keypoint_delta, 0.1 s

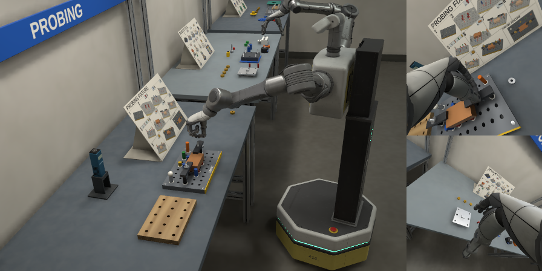R 394 702 2532, 0 100 0, -89 0 46, 104, tips 9 -10 133, 25 112 135, 7 113 135, -11 113 131. L -72 891 1594, 0 100 0, 97 0 -23, 0, tips 19 -45 122, 19 -58 123, 7 -48 69, -11 -45 63. Base. Camera 1000, -3 48 87, 100 5 0

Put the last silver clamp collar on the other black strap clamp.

R500500500t500500500 L504516538t499506500i499495500m499501507r500502509 B500500500
